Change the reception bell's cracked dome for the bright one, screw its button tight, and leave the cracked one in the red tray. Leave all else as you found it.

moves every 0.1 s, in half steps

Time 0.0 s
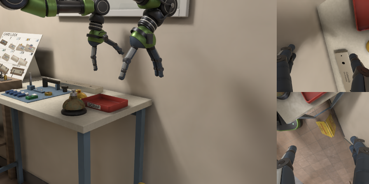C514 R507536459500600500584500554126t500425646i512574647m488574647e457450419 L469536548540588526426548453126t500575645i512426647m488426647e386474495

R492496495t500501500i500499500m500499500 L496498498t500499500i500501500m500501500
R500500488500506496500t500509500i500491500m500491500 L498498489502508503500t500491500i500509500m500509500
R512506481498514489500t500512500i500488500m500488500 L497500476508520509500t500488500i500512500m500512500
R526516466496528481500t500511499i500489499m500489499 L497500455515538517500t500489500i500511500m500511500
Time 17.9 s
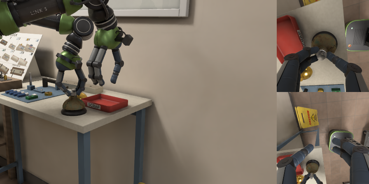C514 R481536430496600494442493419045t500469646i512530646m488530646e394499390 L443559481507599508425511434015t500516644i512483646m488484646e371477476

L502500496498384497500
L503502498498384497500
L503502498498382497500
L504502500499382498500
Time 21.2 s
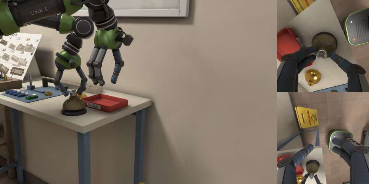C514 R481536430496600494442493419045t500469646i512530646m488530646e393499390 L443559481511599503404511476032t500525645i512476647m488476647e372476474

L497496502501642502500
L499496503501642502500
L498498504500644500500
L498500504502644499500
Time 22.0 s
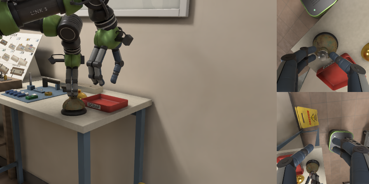C514 R481536430496600494442493419045t500469646i512530646m488530646e393499390 L444559481502599489486511598032t500525645i512476647m488476647e359486468

L500498500502642499500
L500498500502638499500
L502498499501628497500
L502498499501604497500
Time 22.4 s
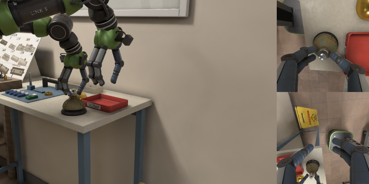C514 R481536430496600494442493419045t500469646i512530646m488530646e394499390 L444559481492599492573511567032t500525645i512476647m488476647e350490469

L500500500501576497500
L498498501501544497500
hold
hold
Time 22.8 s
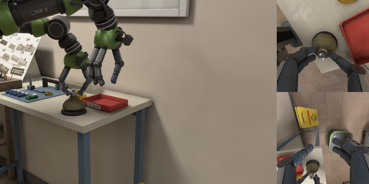C514 R481536430496600494442493419045t500469646i512530646m488530646e394499390 L445559481491599496592510539032t500525645i512476647m488476647e348491470

hold
hold
Lt500495500i500505500m500506500
L497500502499496503500
L497500502499494503500i500505500
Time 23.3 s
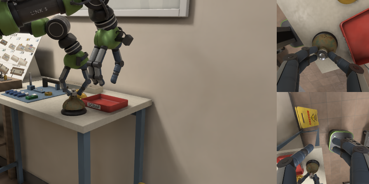C514 R481536430496600494442493419045t500469646i512530646m488530646e394499390 L445559481490599496591511539024t500521645i512480647m488481647e348491470

L499498503501492502500t500495500i500506500m500506500
L497498502500480500500i500505500m500506500
L497500502500460500500t500499500i500501500m500501500
L494502501500434500500t500491497i500508497m500508497
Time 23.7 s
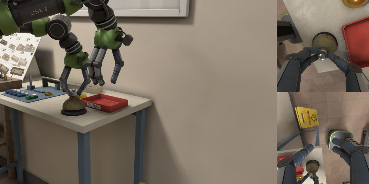C514 R481536430496600494442493419045t500469646i512530646m488530646e394499390 L445559481490599494586511550020t500519646i512482647m488482648e349491469

L496504500500410500500t500481491i500515494m500516493
L496504500500394500500t500475487i500519491m500521490
L496504500500386500500i500518492m500520491
L496502500503384501500
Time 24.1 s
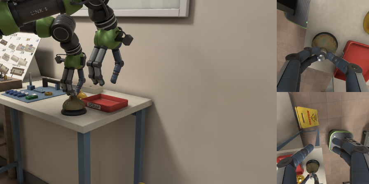C514 R481536430496600494442493419045t500469646i512530646m488530646e394499390 L444559482496599489534512593015t500516644i512485646m488483646e354488468

L495502499503384501500t500478489
L495502499501382502500m500521491
L495502499500382500500
L495502499500384500500
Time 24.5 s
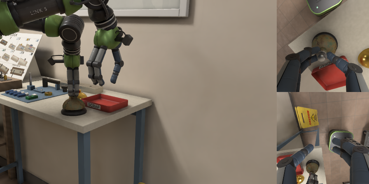C514 R481536430496600494442493419045t500469646i512530646m488530646e394499390 L444559482505599490463511592015t500517644i512485646m488484646e362483468

L495502499501384502500
L495502499499384503500
L496502498498384501500
L496500498498384501500
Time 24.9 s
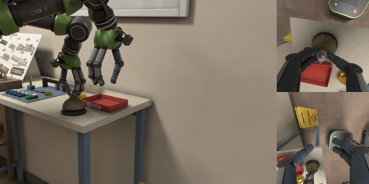C514 R481536430496600494442493419045t500469646i512530646m488530646e394499390 L444559481510599495412511545015t500517644i512485646m488484646e370478470

L496502498498382501500
L496502498498382501500
L496500498498382501500
L496500498498384501500
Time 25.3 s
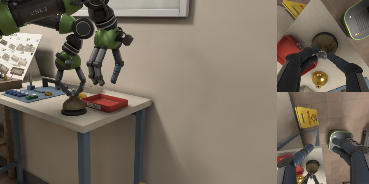C514 R481536430496600494442493419045t500469646i512530646m488530646e394499390 L444559481511599503402511484015t500517644i512485646m488484646e373475473

L496502498497384499500
L499502498497384499500
L499502498497382499500
L499502498497382499500
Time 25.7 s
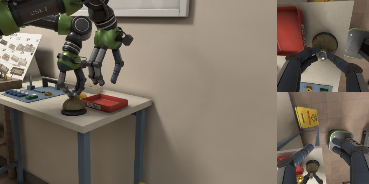C514 R481536430496600494442493419045t500469646i512530646m488530646e393499390 L444559480506599510444512418015t500517644i512485646m488484646e369478476

L499502498497382499500
L499504498499382498500
L497504499499382498500
L498502501499384498500
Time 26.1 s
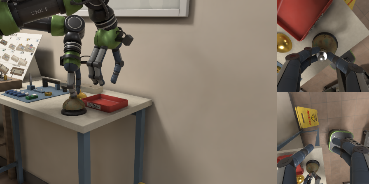C514 R481536430496600494442493419045t500469646i512530646m488530646e393499390 L445559480499599512504512401015t500517644i512485646m488484646e361484476

L498502501499384498500
L498504501499384498500
L498504501498382497500
L497504502500384496500
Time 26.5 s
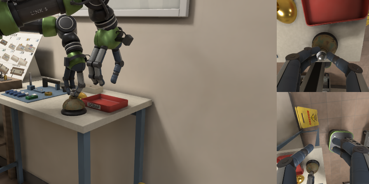C514 R481536430496600494442493419045t500469646i512530646m488530646e393499390 L445559481491599507575512435015t500517644i512485646m488484646e353488474

L497504502501392497500
L497504499501412497500
L497504499499434498500
L497504499499462498500
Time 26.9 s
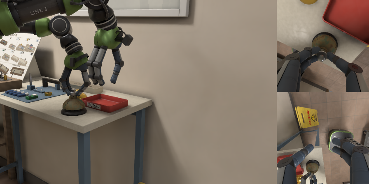C514 R481536430496600494442493419045t500469646i512530646m488530646e394499390 L445559481489599502597511480015t500517644i512485646m488484646e349491472

hold
L496504498
hold
hold
L496502498500502500500t500484494i500512496m500515494
